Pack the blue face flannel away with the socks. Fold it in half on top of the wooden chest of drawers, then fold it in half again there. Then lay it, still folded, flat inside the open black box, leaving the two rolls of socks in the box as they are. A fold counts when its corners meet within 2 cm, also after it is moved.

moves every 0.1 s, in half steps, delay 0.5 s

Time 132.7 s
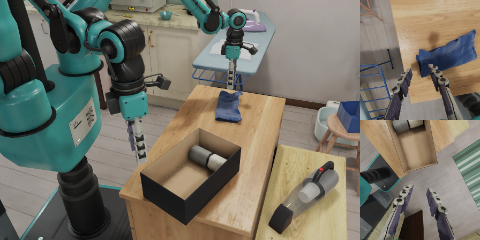C535 R469621384500600501535501406039e393508434 L547665542498600491473491404046e468540538

hold
hold
hold
R499498502
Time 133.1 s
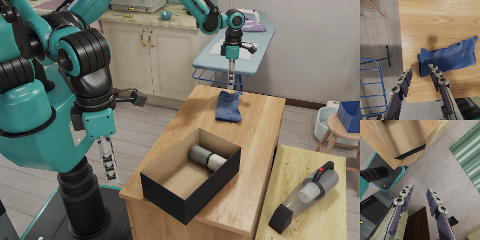C535 R459618368501600501525500403039e391508432 L546665543498599490483490402046e468540539

hold
hold
R499498502
hold
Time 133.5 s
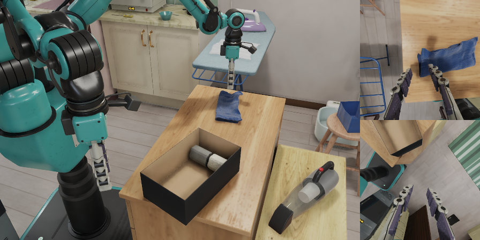C535 R456617363500600500522500402039e391508431 L546665543498599489485489402046e468540539

R499498502
R499498502
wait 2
L496496499502514497500
L492494497505530494500
L488494493506552489500
L485492491508566486497
